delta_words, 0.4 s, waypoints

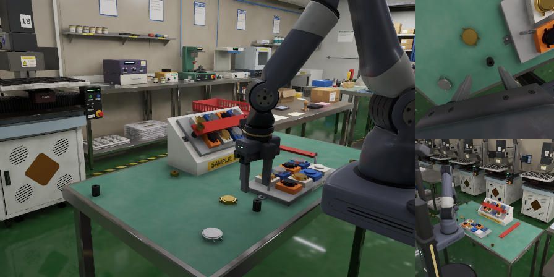R 129 322 749, 0 100 1, 81 -1 58, 62. Base. Camera 404, 1 27 96, 100 -3 0

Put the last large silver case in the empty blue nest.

R left 106 down 17 near 111 cw 7 B500500500
